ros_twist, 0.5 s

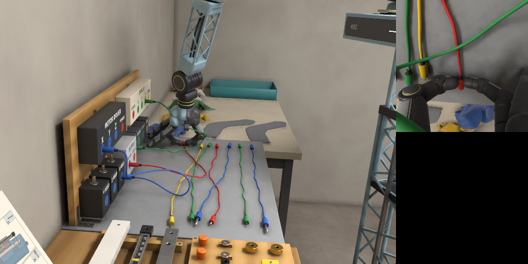R 653 -336 4, -1 -27 -96, 99 -12 3, 8, tips 0 -18 157, 30 124 157, 0 13 160, -30 124 157. Base. Camera 880 1143 529, -18 -94 -30, -98 18 4

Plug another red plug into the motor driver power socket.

twist: {linear: {x: 0.000, y: 0.000, z: 0.001}, angular: {x: 0.00, y: 0.00, z: 0.00}}
gripper: {position: 0.000}
thumb: {thumb_x: 0.000, thumb_y: 0.043, thumb_z: -0.028}
index: {index_x: 0.000, index_y: -0.025, index_z: 0.021}
middle: {middle_x: 0.000, middle_y: -0.061, middle_z: -0.048}
ring: {ring_x: 0.000, ring_y: -0.024, ring_z: 0.019}
cmd_vel: {linear: {x: 0.000, y: 0.000}, angular: {z: 0.000}}
